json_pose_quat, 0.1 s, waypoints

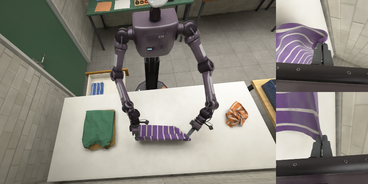R 710 -189 975, 66 0 -75, 75 0 66, 2. L 709 196 968, 62 -62 -48, 39 -28 88, 2. Base. Camera 845 -99 2014, -45 -6 -89, 5 100 -9
{"right": {"position": [0.710, -0.189, 0.975], "rotation": [0.248, 0.662, 0.661, 0.251], "gripper": 0.002}, "left": {"position": [0.709, 0.196, 0.968], "rotation": [0.479, 0.780, 0.359, 0.179], "gripper": 0.002}, "base": [0.000, 0.000, 0.000]}

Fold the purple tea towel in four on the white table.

{"right": {"position": [0.711, -0.189, 0.975], "gripper": 0.000}, "left": {"position": [0.710, 0.196, 0.968], "gripper": 0.001}, "base": [-0.001, 0.000, 0.000]}
